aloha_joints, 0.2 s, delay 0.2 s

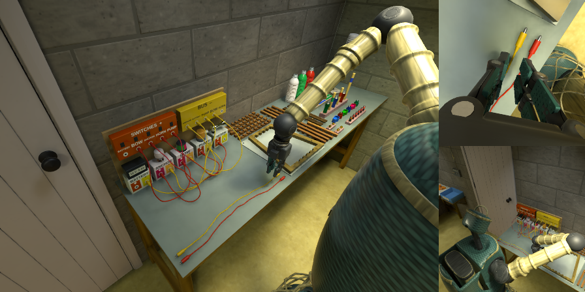R joints 125 37 36 134 -88 -49 161, 515 -152 71, 0 2 -100, -98 -21 0, 20. Torso joints 621. Camera 100 458 762, 63 -46 -63, -59 -81 1
[2.184, 0.644, 0.635, 2.340, -1.542, -0.848, 2.804, 0.18, 0.621]

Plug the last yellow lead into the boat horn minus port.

[2.149, 0.631, 0.613, 2.344, -1.610, -0.824, 2.964, 0.17, 0.621]
